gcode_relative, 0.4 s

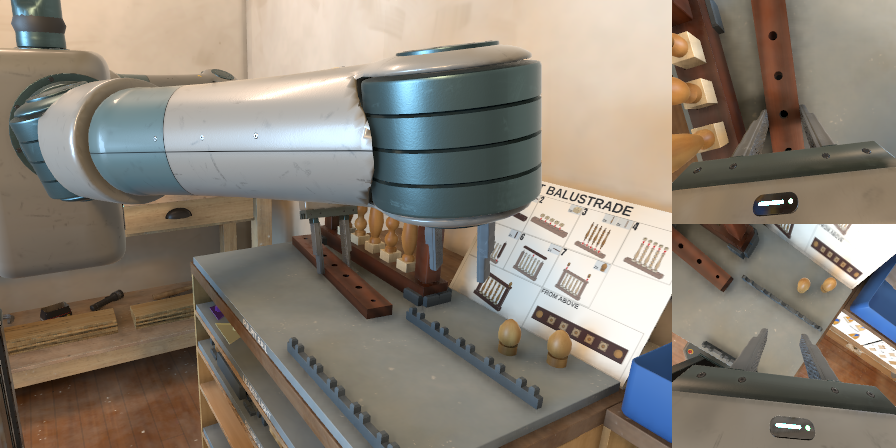R 543 -353 218, 23 11 -97, 43 -90 0, 60. L 602 110 35, -3 -31 -95, -99 11 0, 56. Base. Camera 33 -869 497, 48 82 -30, 87 -50 3

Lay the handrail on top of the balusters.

T1 G91 G1 X42.6 Y-8.0 Z-15.9 A-3.4 B1.2 C22.1 S55.5
T2 G91 G1 X-0.8 Y0.3 Z76.6 A0.0 B0.0 C0.0 S41.7
